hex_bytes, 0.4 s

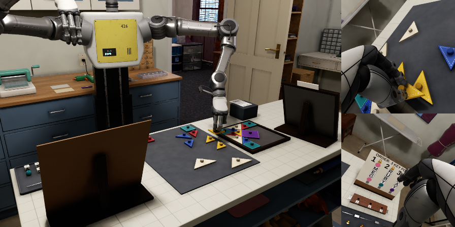R -337 106 1021, 0 100 0, 39 0 -92, 104, tips 9 -10 133, 25 112 135, 7 113 135, -11 113 131. L 220 535 1221, -1 100 0, -5 0 100, 5, tips 17 -39 135, 27 -61 136, 7 -60 135, -11 -46 60. Base. Camera 1423, 0 35 94, 100 0 0

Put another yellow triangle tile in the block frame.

80580280080080080000080080080080080080080080080080080080029A764819800800800FFF7F2802801800800800800800800800800800800800800
